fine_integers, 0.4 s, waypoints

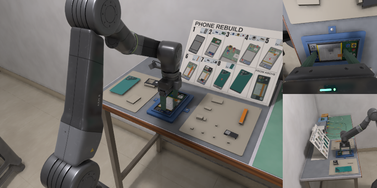R 555 -29 27, -1 0 -100, 100 0 -1, 90. Base. Camera -126 -405 602, 65 50 -57, 58 -82 -6
55473,-2941,2683,-22155,-22194,91,9032,0,0,0

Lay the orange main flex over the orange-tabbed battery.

55513,-2981,3194,-22166,-22192,85,8632,-1,-9,0
